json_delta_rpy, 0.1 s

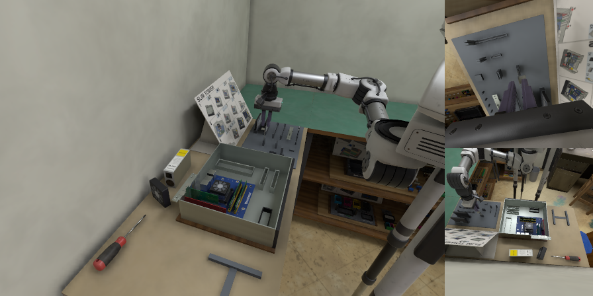R 728 -160 117, 1 0 -100, 93 38 0, 13. Base. Camera 228 666 623, 56 -61 -56, -73 -68 0

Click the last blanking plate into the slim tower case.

{"arm": {"position": {"x": 0.7, "y": -0.6, "z": -5.1}, "rotation": {"roll": 0.1, "pitch": 0.2, "yaw": 0.3}}}
